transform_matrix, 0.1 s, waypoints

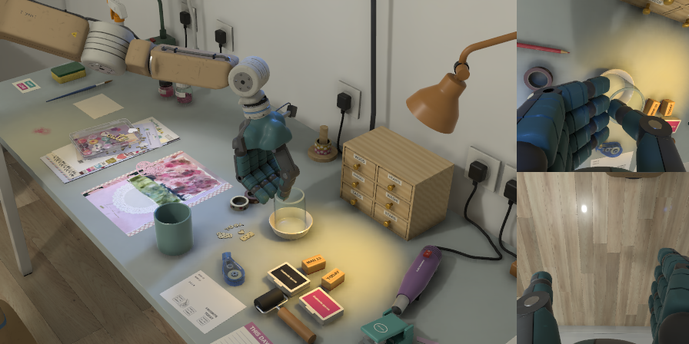R 662 -241 917, 0 0 -100, 0 100 0, 156, tips 0 -96 181, 43 93 184, 14 93 184, -14 93 184, -43 93 184. L 577 716 849, 27 6 -96, 95 17 27, 0, tips 0 19 182, 43 -1 177, 14 -1 177, -14 -1 177, -43 -1 177. Camera 1581 -111 1765, -66 51 -56, 62 79 -1
right matrix: -1.000 -0.001 -0.003 0.662 -0.001 1.000 -0.003 -0.241 0.003 -0.003 -1.000 0.917; gripper: 0.156; thumb: 0.000 -0.096 0.181; index: 0.043 0.093 0.184; middle: 0.014 0.093 0.184; ring: -0.014 0.093 0.184; little: -0.043 0.093 0.184
left matrix: -0.183 0.946 0.269 0.577 0.983 0.174 0.056 0.716 0.006 0.275 -0.961 0.849; gripper: 0.000; thumb: 0.000 0.019 0.182; index: 0.043 -0.001 0.177; middle: 0.014 -0.001 0.177; ring: -0.014 -0.001 0.177; little: -0.043 -0.001 0.177

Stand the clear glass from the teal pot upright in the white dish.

right matrix: -1.000 -0.001 -0.001 0.662 -0.001 1.000 -0.002 -0.241 0.001 -0.002 -1.000 0.917
left matrix: -0.175 0.947 0.268 0.577 0.985 0.169 0.045 0.716 -0.003 0.272 -0.962 0.850; gripper: 0.001; thumb: 0.000 0.011 0.178; index: 0.043 -0.005 0.179; middle: 0.014 -0.005 0.179; ring: -0.014 -0.005 0.179; little: -0.043 -0.005 0.179
